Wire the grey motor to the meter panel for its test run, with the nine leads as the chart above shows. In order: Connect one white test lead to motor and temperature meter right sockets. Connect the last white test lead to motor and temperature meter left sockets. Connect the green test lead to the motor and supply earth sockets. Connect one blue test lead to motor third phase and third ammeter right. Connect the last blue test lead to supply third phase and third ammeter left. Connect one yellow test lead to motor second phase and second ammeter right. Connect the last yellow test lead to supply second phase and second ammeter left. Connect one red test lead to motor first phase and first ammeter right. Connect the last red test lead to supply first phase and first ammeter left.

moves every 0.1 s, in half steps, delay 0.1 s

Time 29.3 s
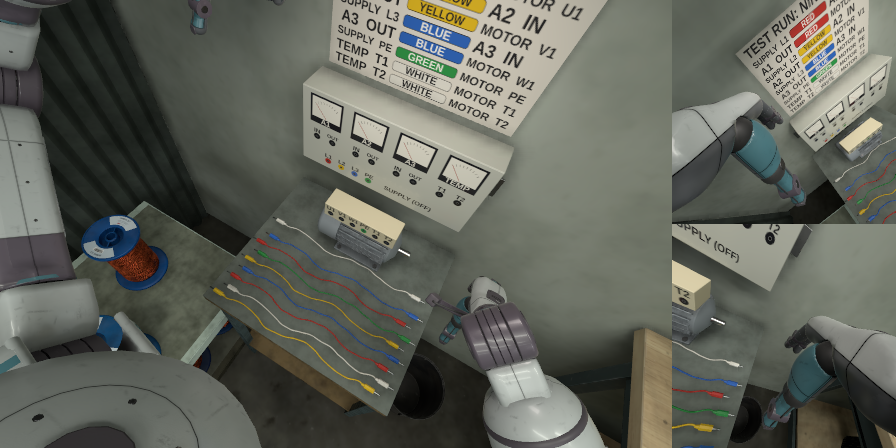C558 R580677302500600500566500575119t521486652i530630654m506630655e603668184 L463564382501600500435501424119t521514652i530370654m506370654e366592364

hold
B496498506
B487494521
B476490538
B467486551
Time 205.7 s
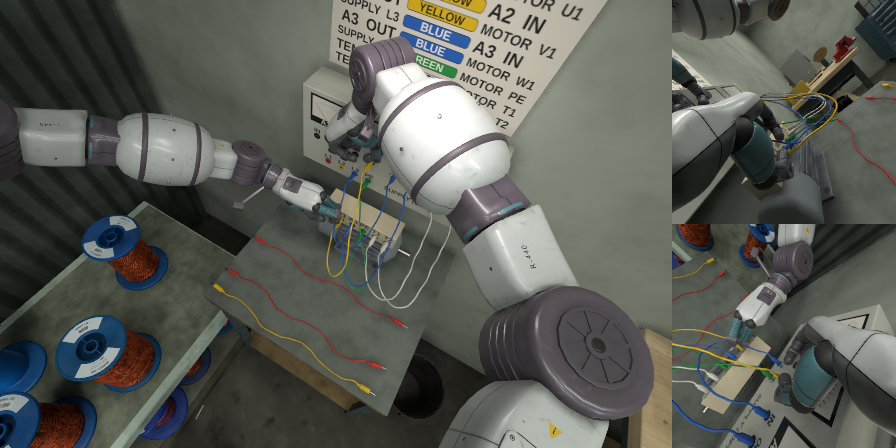C558 R521638378548588502421542546007t524539633i526578635m509554593e559588265 L504679365561579496429557541007t524461633i526422635m508446593e362603343

R488438511 L466454526
R492462507 L479472516
R497480506 L491484508
R500492504 L498492504
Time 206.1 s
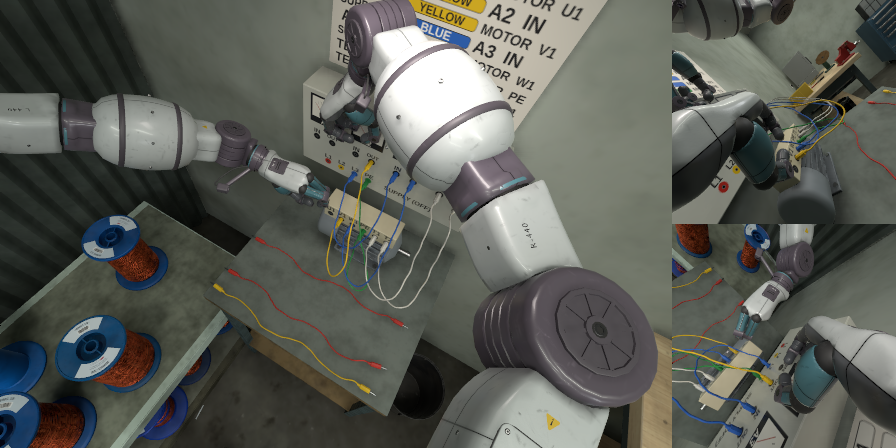C558 R519627380548588502421542546007t524539633i526578635m509554593e555581268 L497670369561579496429557542007t524461633i526422635m508446593e356596342

hold
hold
R499498498
hold
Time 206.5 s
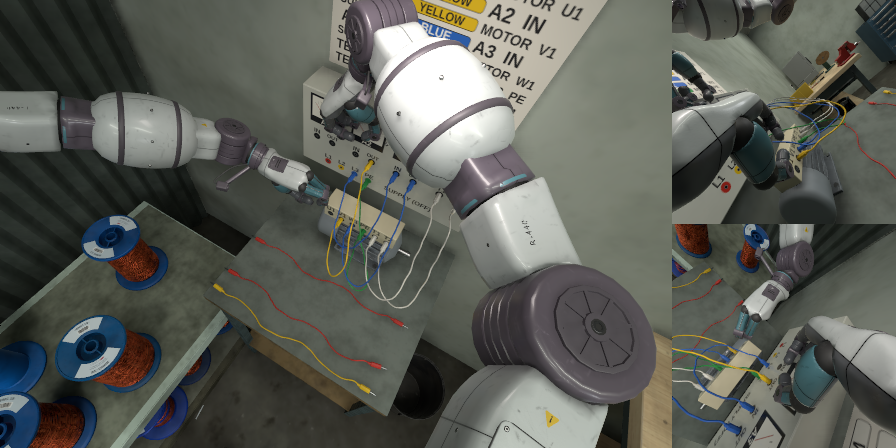C558 R519626381548588502422542546007t524539633i526578635m509554593e554581268 L497669370561579496429557541007t524461633i526422635m508446593e355596342

R500500493 L495502499500498500500
R504504484500504500500 L484504496499494503500
R507508464501508502500 L467508491497488506500
R512510440502510503500 L450512485493482508500
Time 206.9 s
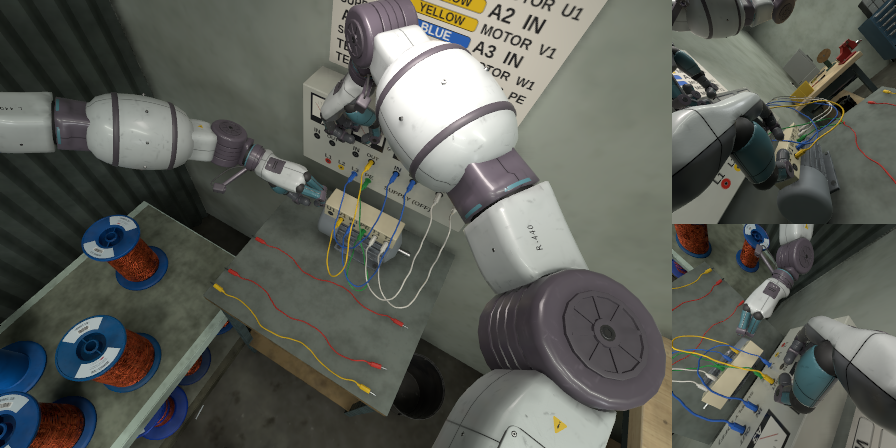C558 R519627378548588501423542547007t524539633i526578635m509554593e556581267 L494670369560580497427556539007t524461633i526422635m508446593e353595341

R519512420505516504500 L434518480492476509500
R524514406506522506500e577506421 L424518479491470512500
R532514399505526509500e579504409 L419520479490468515500
R539512399505528509500e574508405 L423522482490468515500
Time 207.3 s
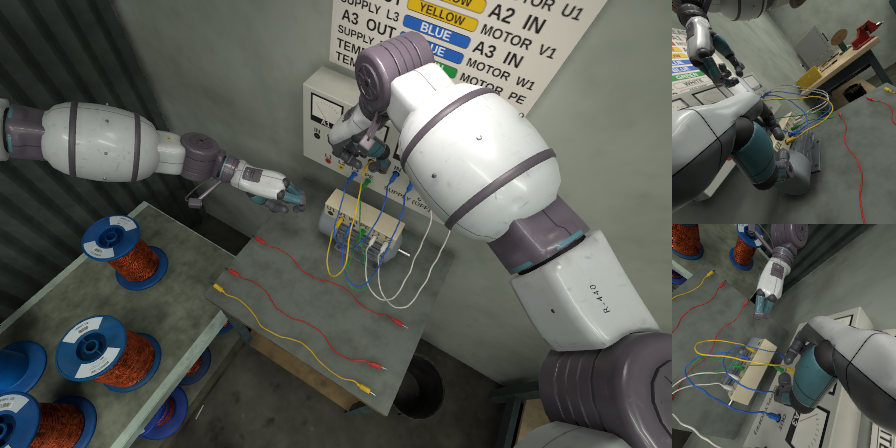C558 R523630360546589499428538559007t524539633i526578635m509554593e570583254 L479674366553584503417552519007t524461633i526422635m508446593e338593335

R545512401506530510500e570514400 L427524484490468515500
R547512402506532510500e566514393 L428524486490468515500
R547510402508532509500e557512394 L428522486490466515500
R545508401508532509500e550510391 L428520486490466515500
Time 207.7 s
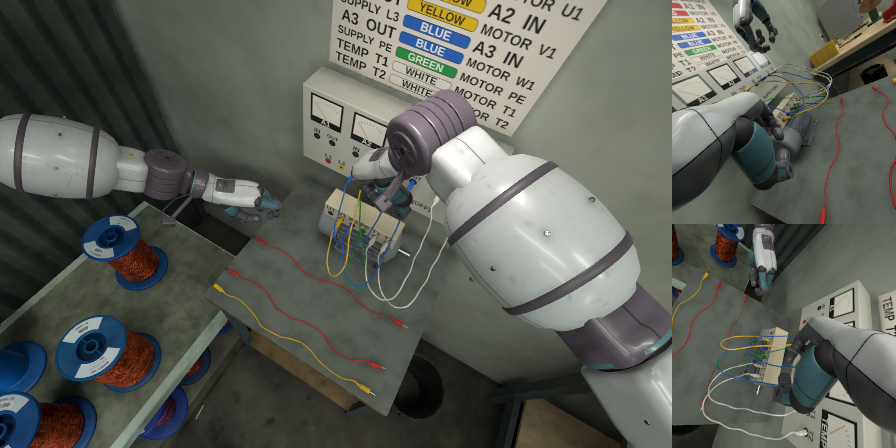C558 R533633338539592494442529576007t524539633i526578635m509554593e586585231 L463680363543590509410544494007t524461633i526422635m508446593e324589327

R543508406505530509500 L432520486492470514500
R538506418504526507500 L442518487491474512500
R536508429504524507500 L450518489493476511500e476484479
R534514426504526507500 L453520486492474514500e466502473
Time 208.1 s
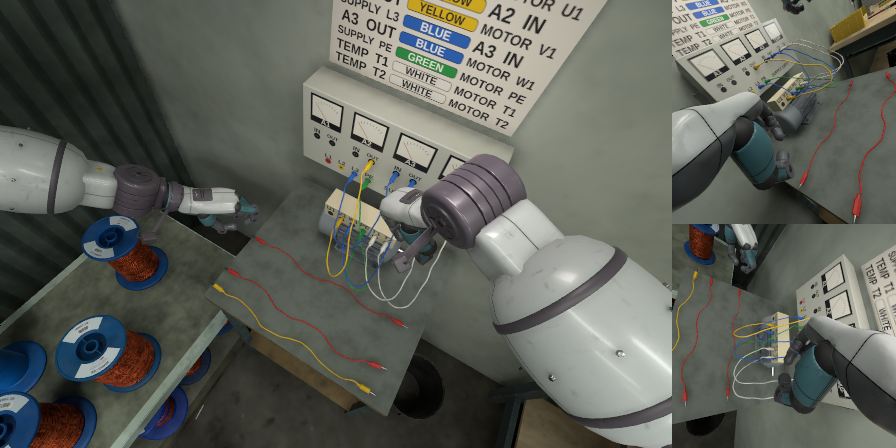C558 R541634319532594492458522588007t524539633i526578635m509554593e596588209 L448684359533594511411535471007t524461633i526422635m508446593e315584320

R534518414505530509500 L451526475490470515500
R525526410507532508500 L456528463490468515500e462534469
R514540411508534509500 L465528455490466515500e469544474
R500554419508534509500 L470528452491466517500e477544481
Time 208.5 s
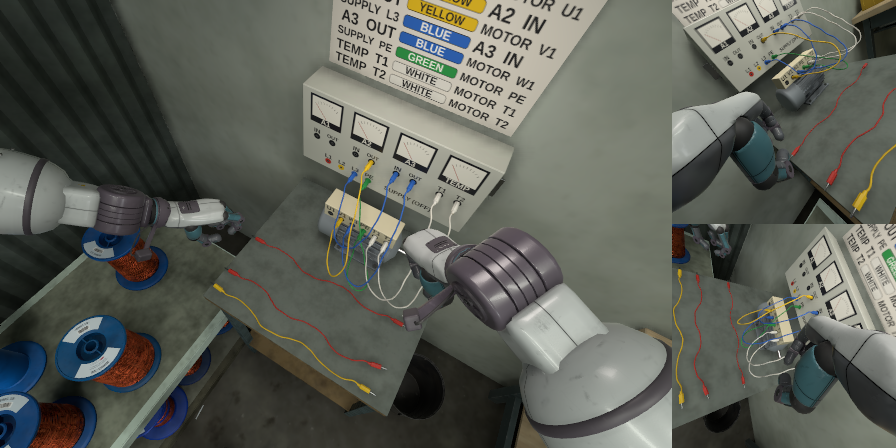C558 R547639300524597491478515596007t524539633i526578635m509554593e600591187 L438690353521597510417523449007t524461633i526422635m508446593e307588314

R492564426508534509500 L472528451490468515500e488538486
R487574429508534509500 L474532450490468515500e494534494
R484570428508536509500 L475530452490468515500e503530501
R486570432508536509500 L477530456492470514500e508528507
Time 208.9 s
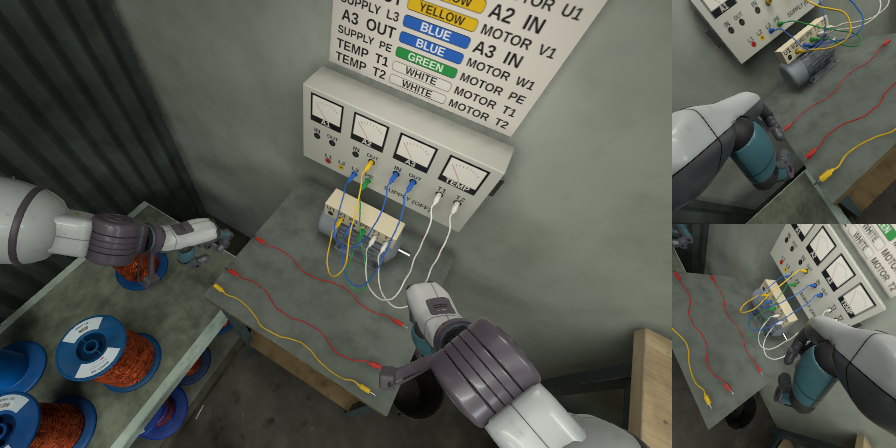C558 R545653284514599492503507600007t524539633i526578635m509554593e601597168 L431696342509599506431510428007t524461633i526422635m508446593e303597310

R490572439508534509500 L481528463493476511500
R499572457507532508500 L488524475496482509500
R505574476507530508500 L495518487499490505500
R502580487506526506500e497526495 L497514495498496504500
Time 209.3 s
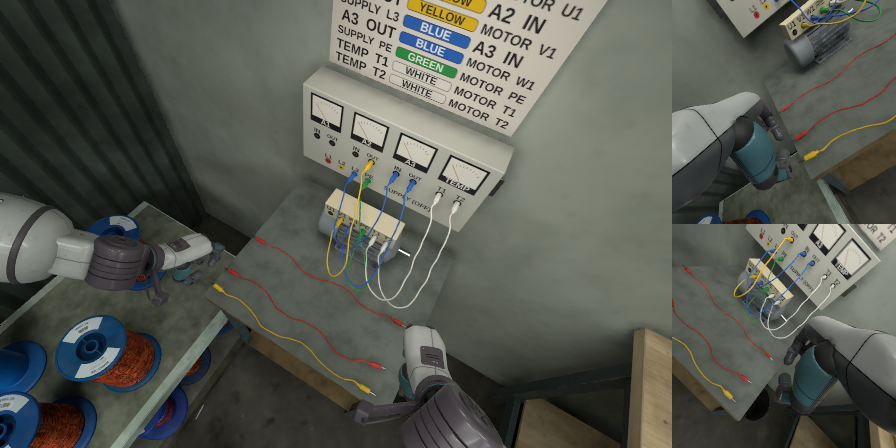C558 R543669272506600495529503596007t524539633i526578635m509554593e599603156 L427702335501600502444502417007t524461633i526422635m508446593e304601311

R493582488505520504500e500526500 L499508498
R483582482504516502500e499532505 L500504500
R477586476504514502500e497538506
R474582475504510502500e495538507
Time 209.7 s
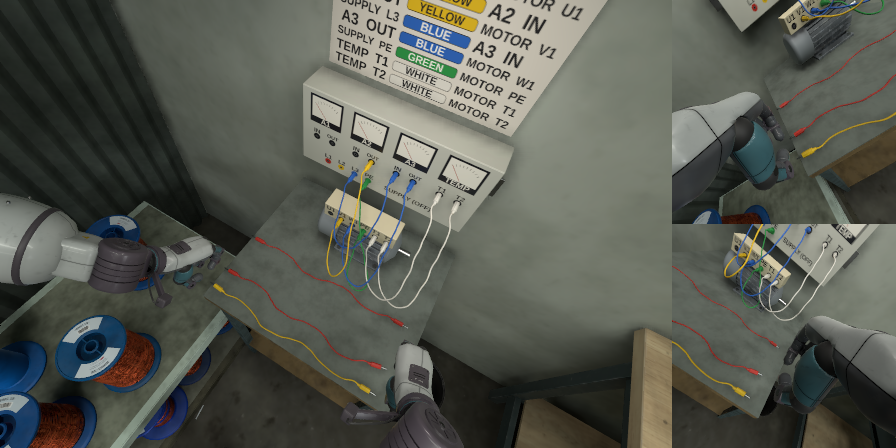C558 R541687269502600498543501591007t524539633i526578635m509554593e599609155 L426704335500600501445501417007t524461633i526422635m508446593e306601313

R474574475504508502500e494536506
R483558482503506501500
R492542493500504500500
R498526501500502500500
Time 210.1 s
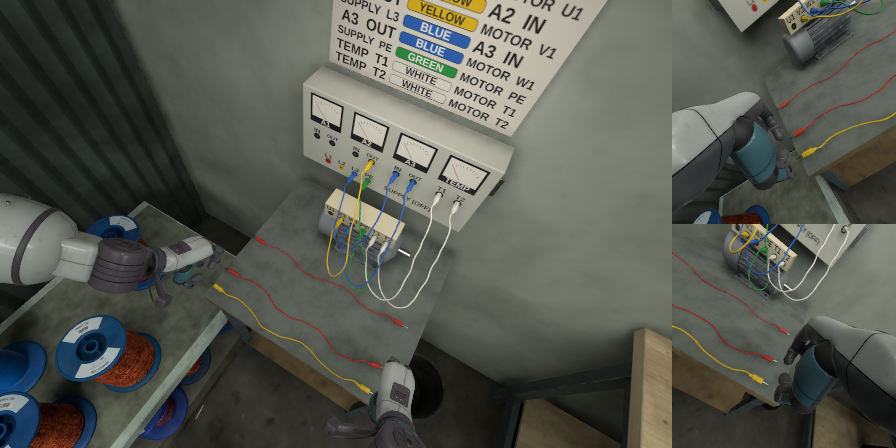C558 R537702265501600500548500588007t524539633i526578635m509554593e598616157 L427703334500600501445501417007t524461633i526422635m508446593e306601313

R498512501
R500504500
hold
R500500500
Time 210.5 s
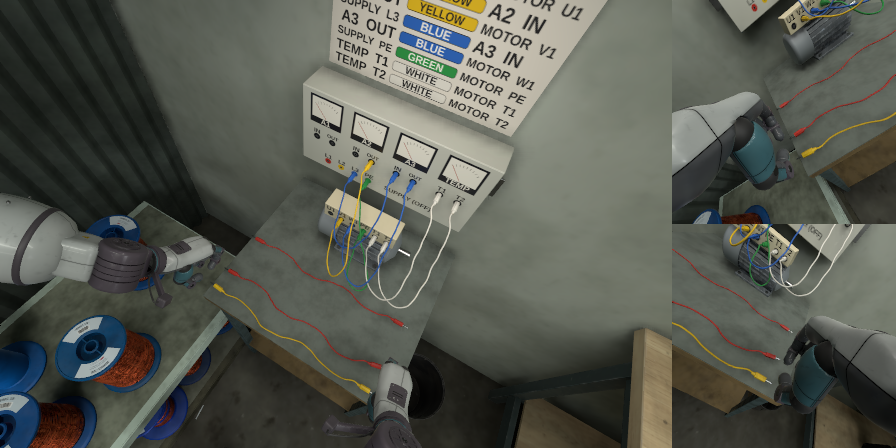C558 R537704265501600500548500588007t524539633i526578635m509554593e597618158 L427704335500600501445501417007t524461633i526422635m508446593e306601313

hold
hold
R495510503 L505510497
R488524507 L511524491
R481544511 L518542487
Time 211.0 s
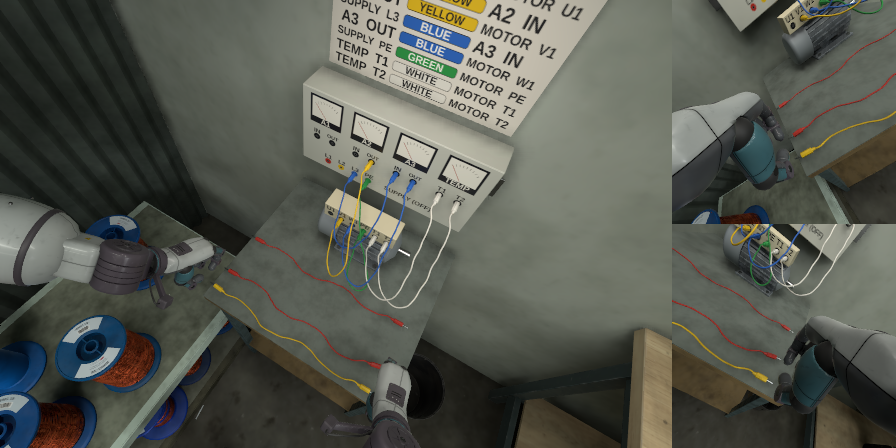C558 R536706265501600500548500588007t524539633i526578635m509554593e597619158 L427705334500600501445501417007t524461633i526422635m508446593e306602313

R475558517500502500500e497538543 L525558483
R476562514 L523562484
R484554509 L515554489
R492538502 L508538493e525516516
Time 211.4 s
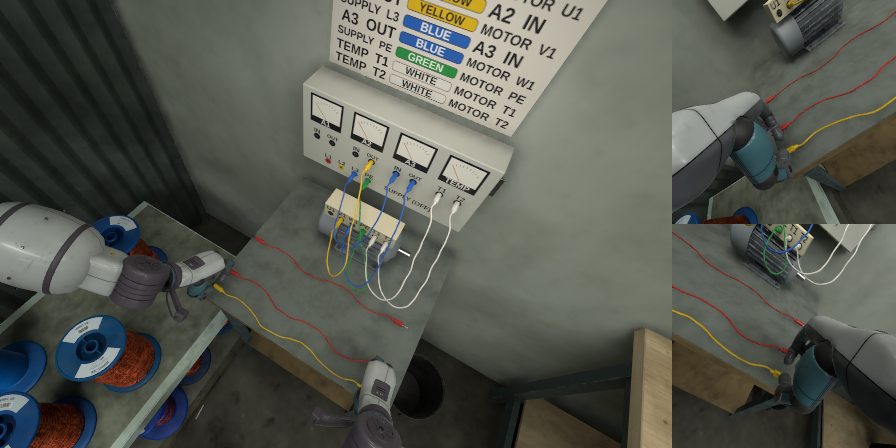C558 R531718268501600500549500587007t524539633i526578635m509554593e596627166 L432717331500600501445501417007t524461633i526422635m508446593e314607320

R497524499 L502524496502498499500
R499514498 L499514498
L499510498500500500500
R500502500
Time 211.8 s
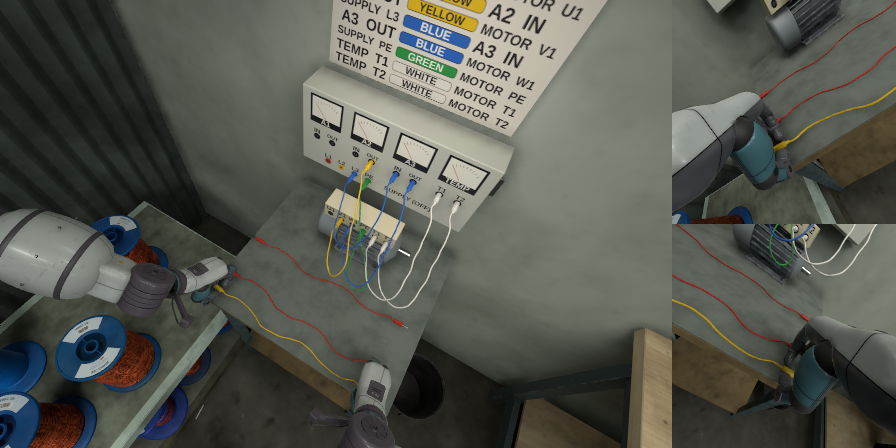C558 R531723268501600500549500587007t524539633i526578635m509554593e595630168 L432722330500600501445501416007t524461633i526422635m508446593e318610322

hold
R500502500 Li500500501
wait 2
R501502502t500504500i500496501 L501502502t500497500i500503500
Lt500496500i500505500
Rt500504500i500495501 L501502502t500496500
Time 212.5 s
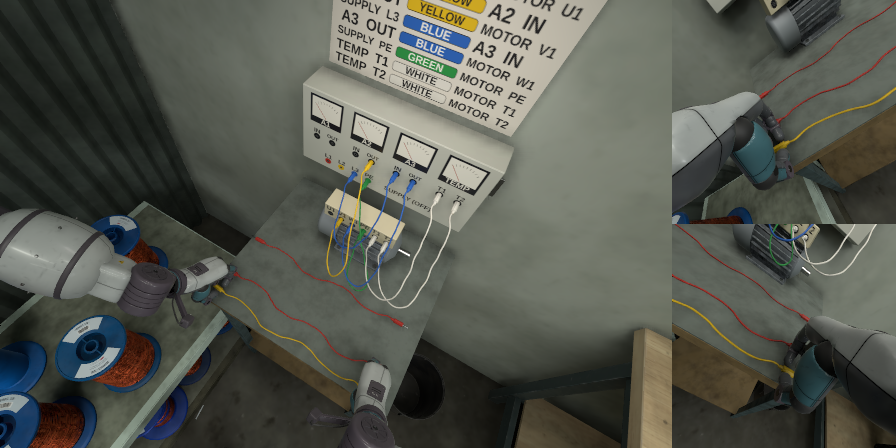C558 R531723268501600500549500587005t524540633i526577635m509554593e595630168 L433722331501600501445502416006t524461633i526423635m508446593e318610322

R500502500t500503500i501495500 L501502502t500497500i500504500
Rt500503500i501495500 Lt500497500i500504501
Rt500499500i500499500 Lt500502500i500501501
Rt500501498i500499499m500500499 Lt501500499i500500499
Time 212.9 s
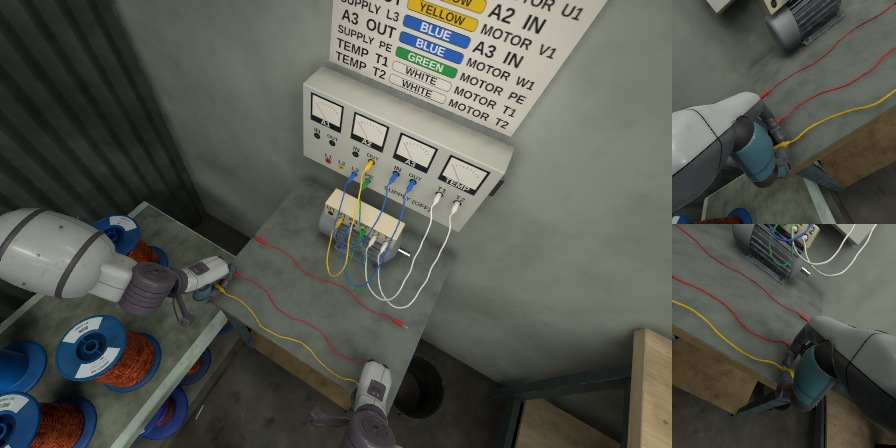C558 R531723269501600500549500587000t524543634i527571635m509554593e595630168 L433722331501600501445501416000t524457633i527428635m508446593e318610322

Rt501503497i501497498m500499496 Lt501497498i501502498m500500497
Rt501505497i501496498 Lt501495498i501504498m500501496
Rm500500496 Lm500500496
Ri500496499m500500496 Lt500496499i500504499m500500496
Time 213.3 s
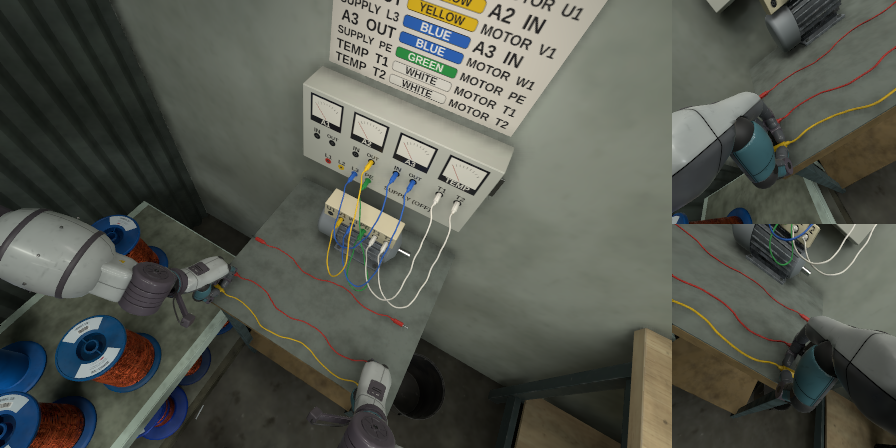C558 R531723269501600500549500587000t524544632i528570635m509553590e595631168 L433722331500600501445501416000t524456632i528429634m509446590e318610322

R500498500m500500496 L500498500m500500496
R501492502t501505499m500500496 L500494500t500495499m500500496
R501484502i501495498m500500496 L501486502t501495498i501504498m500500496
R498476501 L502478499i501505498m500500496
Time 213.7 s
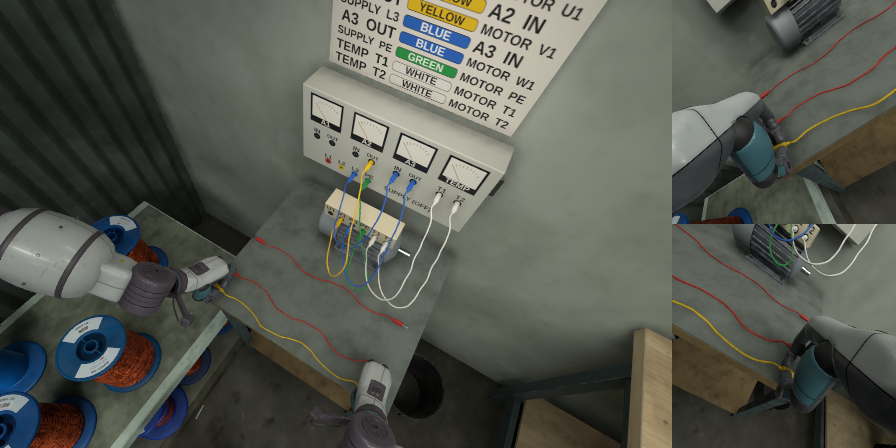C558 R531722269501600500549500587000t524544632i527570635m509554585e595630168 L433722331500600501445501416000t524456633i527430635m509446585e318610322

R494472501m500500497 L503472498
R494474501e504488507 L504474495t501495498m500499497
R497482502m500501498 L503480498
R499490503 L502488499
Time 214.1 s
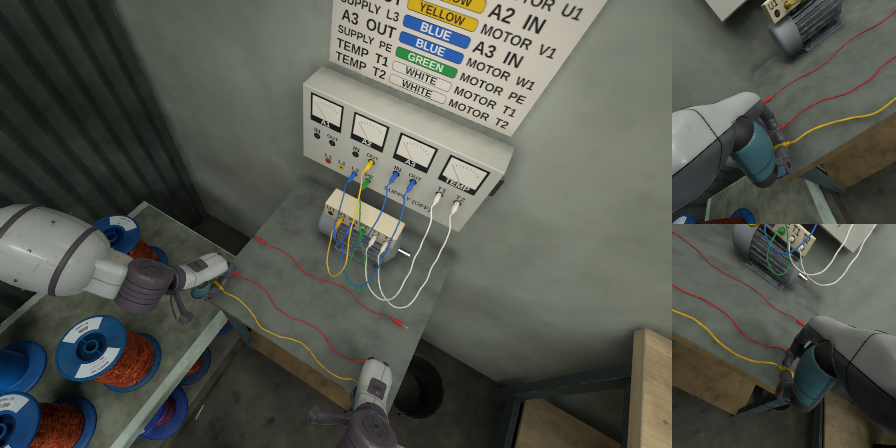C558 R530717269501600500549500587000t524544633i527570635m509554581e596628168 L433716330501600501445501416000t524456633i527430635m509445581e317608321

Rm500502498
hold
hold
R498490504498496501500 L506496499501504497500
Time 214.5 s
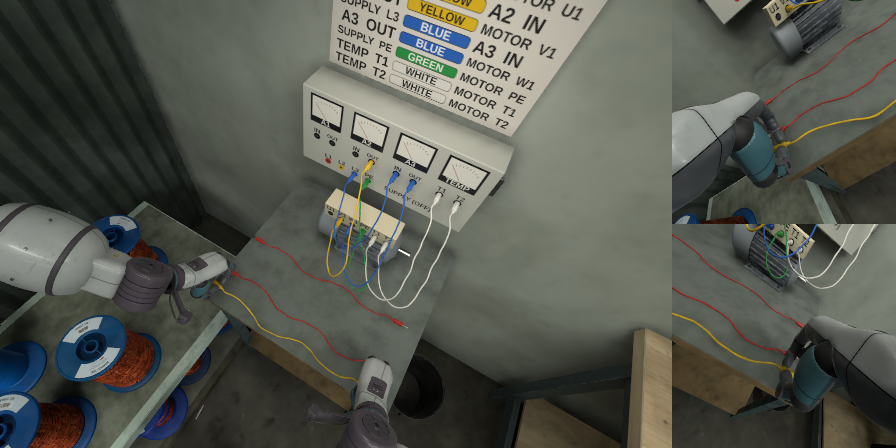C558 R530716269501600500549500587000t524544633i527570635m509556579e596628168 L434715330500600501445501416000t524456633i527430635m509445579e316608321

R497478506497492499500 L512490500501508495500
R496458514496486498500 L519480501504512491500e494490497
R494440517494478497500 L527474499505518488500
R492420523493470495500 L536466498506524483500
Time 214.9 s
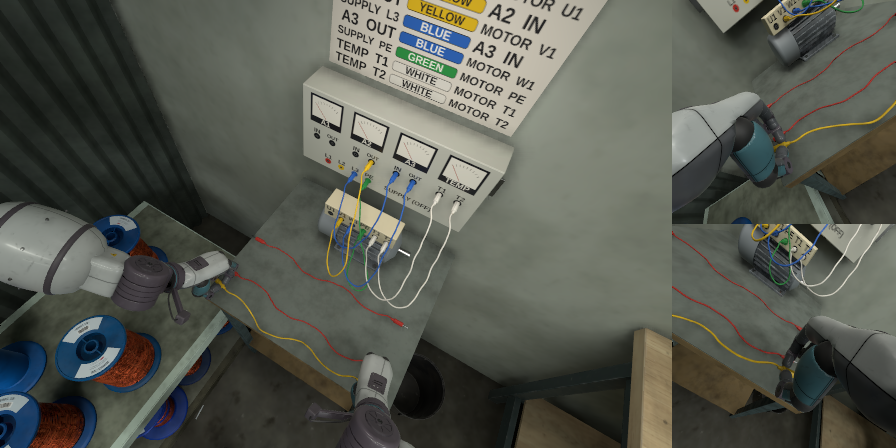C558 R529711271501600498543501590000t524544633i527570635m509556578e597625169 L436713330504600503441505420000t524456633i527430635m509445579e315607321

R492408526492466493500e512444521 L542460497507528480500
R489402529489464493500e513438532 L543458499508530477500
R490400531487464494500e510440533 L544456500509532476500
R490400531487464494500e508446534 L544458500508532477500
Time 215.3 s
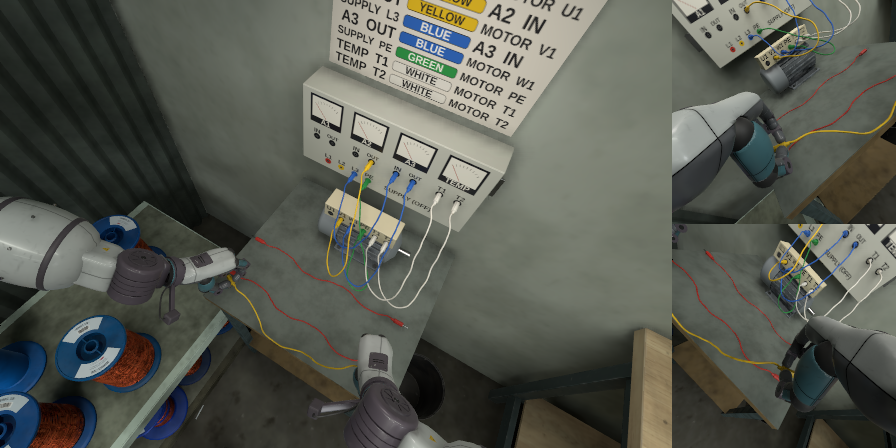C558 R527691276508599493520505598000t524544633i527570635m509556578e599614174 L446704330518598506427518434000t524456633i527430635m509445579e313605318

R490400531490462494500e505444534 L547456501508532477500
R488404532490462494500e504444539 L546458504508532477500
R489404536490464494500e501444546 L545456511508530477500
R487416546487464494500e498450561 L544458525507530475500
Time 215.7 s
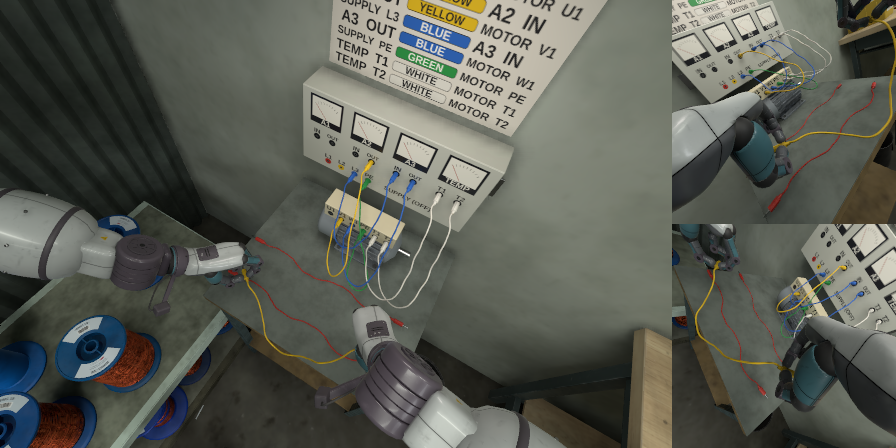C558 R525670282515598489493512599000t524544633i527570635m509556578e600602181 L456694330535594507418534455000t524456633i527430635m509445579e312604318

R488428560487464494500e493456573 L543458542507530475500
R486440577488466495500e488464588 L541460564508530477500
R487450590490466494500e481468596 L540458583509530479500
R487460595490466494500e473472603 L539460593507530480500
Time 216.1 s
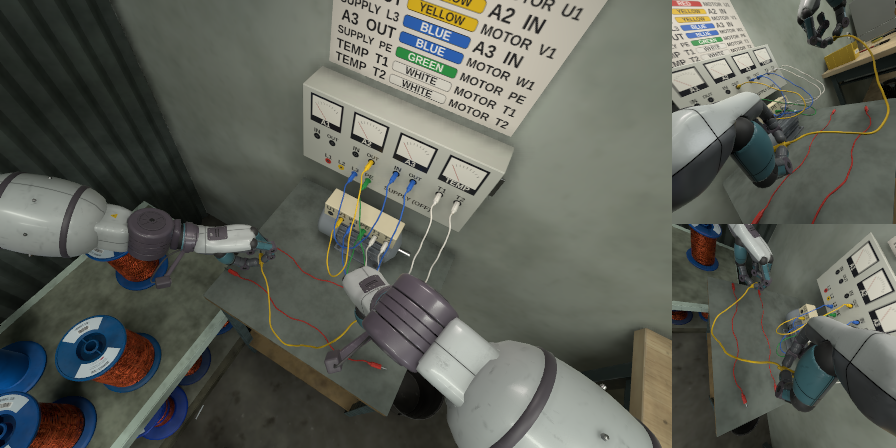C558 R523653294523596486468521592000t524544633i527570635m509556578e599592196 L467684338550586503416550476000t524456633i527430635m509445579e313607319

R488460599490466494500 L540454599508530477500
R485466598492466493500 L539460597508530477500
R485464598492466493500 L540460599508528477500
R488462599492468493500 L545460594507526480500
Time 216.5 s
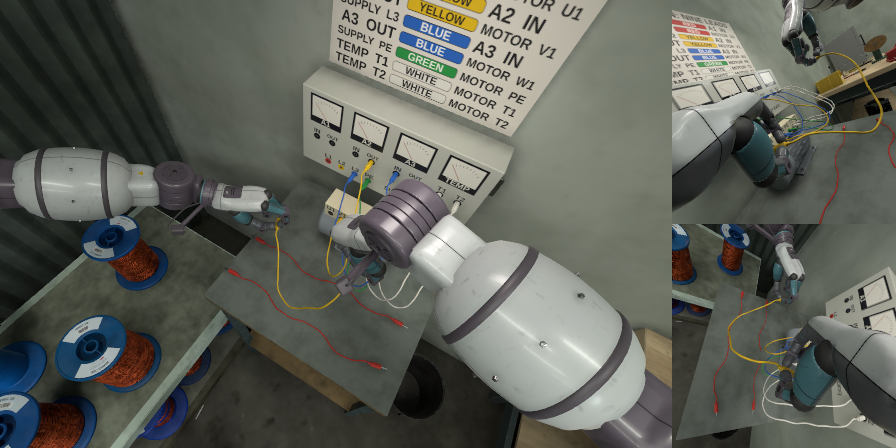C558 R520645316532594486446530579000t524544633i527570635m509556578e592587219 L475675358562578495422562499000t524456633i527430635m509445579e322617323

R490464600493468495500e452478590 L549466585507526480500
R495468600494470494500e447476585 L557472571508524482500
R501470598494474494500e445482582 L564484556505522485500
R506472596495480496500e445488577 L572490537505518488500
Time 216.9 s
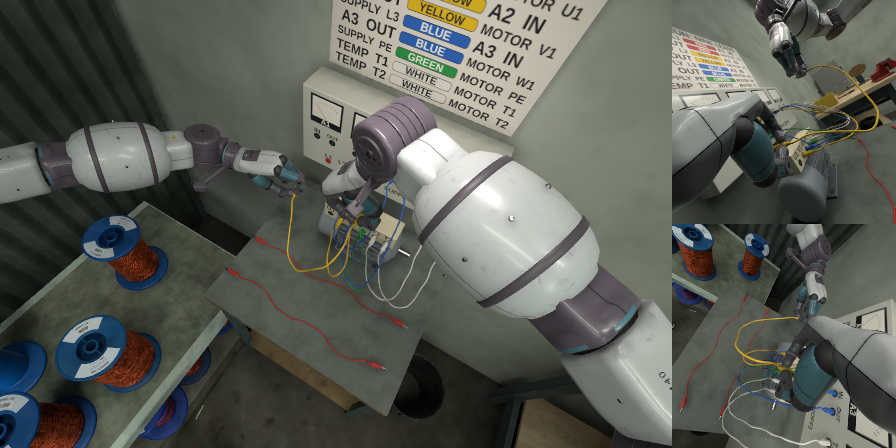C558 R518637338539591488430537561000t524544633i527570635m509556578e581583239 L486667376571569485434573517000t524456633i527430635m509445579e341624332

R510478591498484497500e447496569 L575500522504512491500
R514484577498488497500e453494555 L566500515503508494500
R515490563501492497500e462494542 L554500510504506495500
R515498542501494497500 L537502509
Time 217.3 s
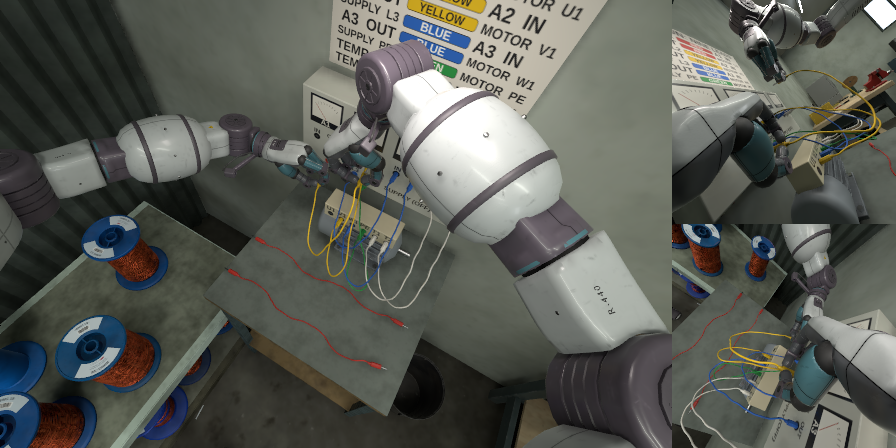C558 R520632357542590490424541550000t524544633i527570635m509556578e570581254 L501666383574564479442577526000t524456633i527430635m509445579e361629338

R513504527 L525502507
R509502516 L513496506
R505502509 L507500505
R502502503
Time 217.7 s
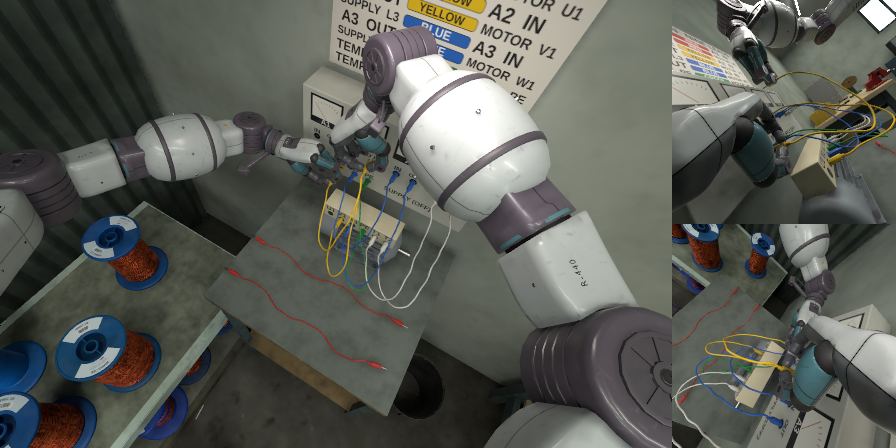C558 R523632364543590491423542548000t524544633i527570635m509556578e565581259 L507666384574563478443577528000t524456633i527430635m509445579e368630339

R499500503
hold
R500500500
hold
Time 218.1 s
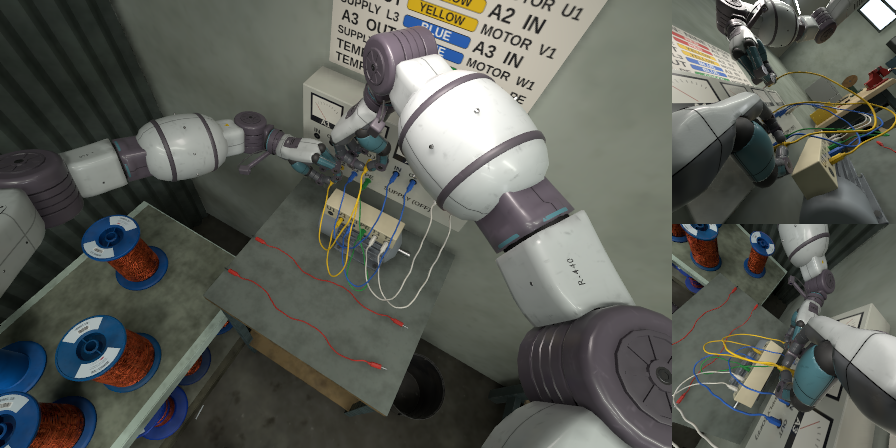C558 R523632365543590491423542548000t524544633i527570635m509556578e565582259 L507666385574563479443577528000t524456633i527430635m509445579e369630339

L502500499
hold
hold
L503502505
L507502508498500501500
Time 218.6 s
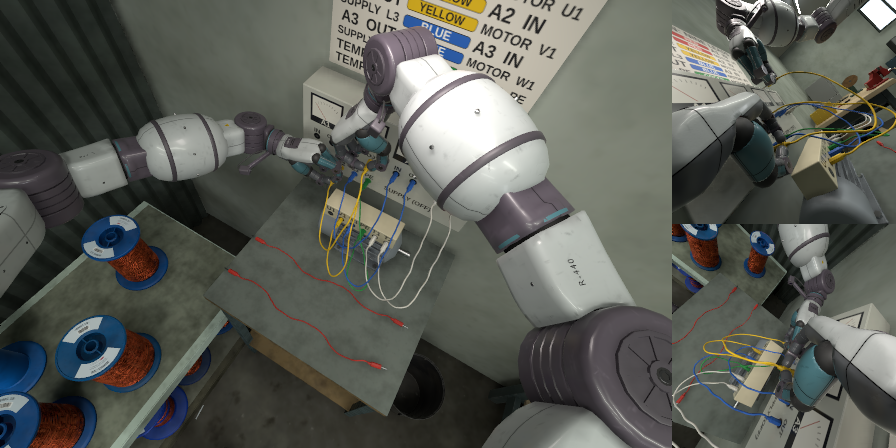C558 R523632365543590491423542548000t524544633i527570635m509556578e565582259 L508666385574563479443577528000t524456633i527430635m509445579e369630339

L508500509
L507500512
L506500510
L505500509
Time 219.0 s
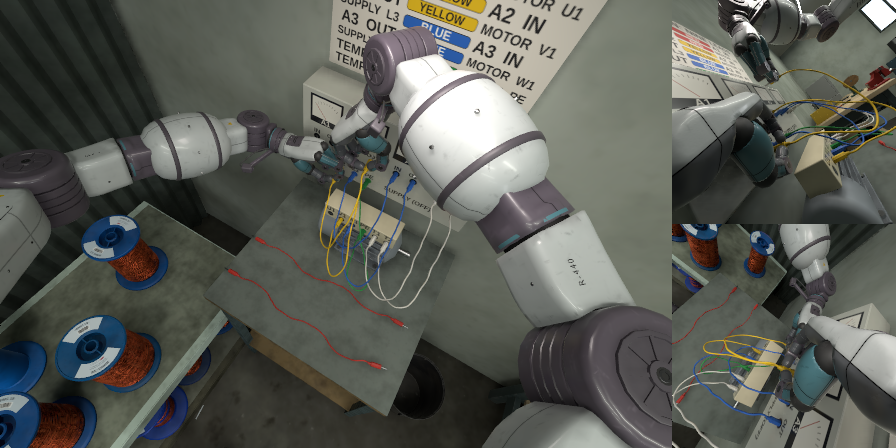C558 R523632365543590491423542548000t524544633i527570635m509556578e565582259 L509666387574563478442577527000t524456633i527430635m509445579e372630340

L503500505
Ri501494497 L502500503
hold
L501500502
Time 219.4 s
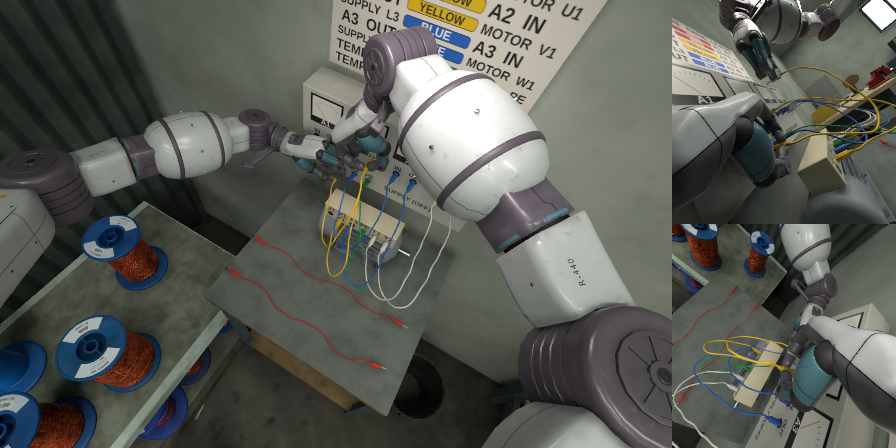C558 R523632365543590491423542548000t524544633i527570635m509556578e565582259 L510666388574563478442577527000t524456633i527430635m509445579e374630340

hold
hold
L499498503500496500500t502493497i501506497
L498496504503494498500t502488495i502510495m500500501
